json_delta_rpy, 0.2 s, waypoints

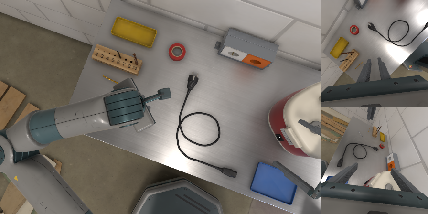R 569 29 223, 20 74 -65, 92 9 39, 128. L 457 449 189, 19 1 -98, -51 -85 -10, 26. Camera 384 347 1036, 11 6 -99, 52 -86 0

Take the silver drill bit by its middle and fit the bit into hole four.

{"right": {"position": {"x": -0.2, "y": 0.1, "z": -0.1}, "rotation": {"roll": 0.1, "pitch": -0.1, "yaw": 0.1}}, "left": {"position": {"x": -7.6, "y": -1.1, "z": -39.1}, "rotation": {"roll": 5.7, "pitch": 11.8, "yaw": -0.4}}}
